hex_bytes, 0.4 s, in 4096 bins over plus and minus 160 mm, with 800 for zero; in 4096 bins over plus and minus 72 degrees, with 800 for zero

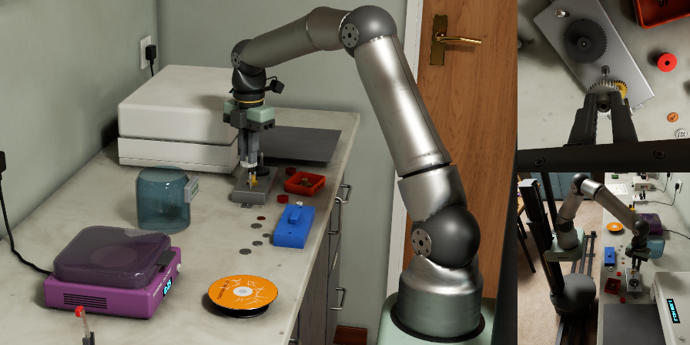R -17 661 1791, 0 100 0, 76 0 -65, 13. Camera 752, 0 36 93, 100 -1 0

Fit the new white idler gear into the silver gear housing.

8BB8388CD80880958BFFF
